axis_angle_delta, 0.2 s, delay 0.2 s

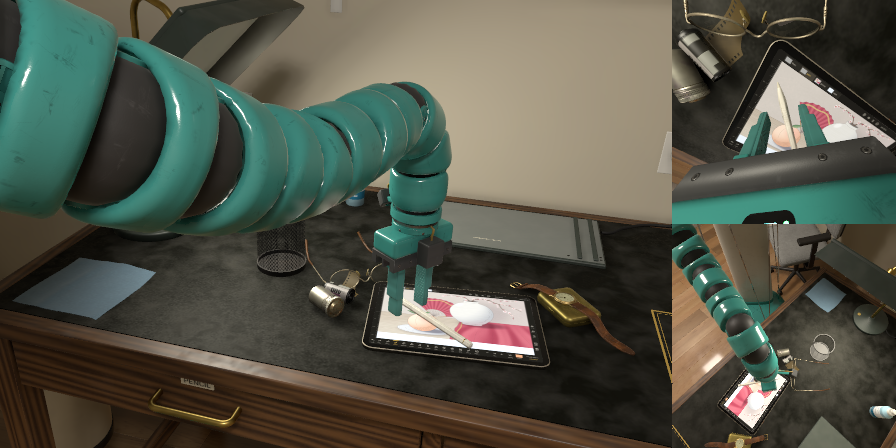R 670 132 20, -1 0 -100, 99 14 -1, 40. Camera 188 -514 513, 44 79 -42, 88 -48 2

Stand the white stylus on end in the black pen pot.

position: 0.0 0.0 0.0; gripper: 0.0
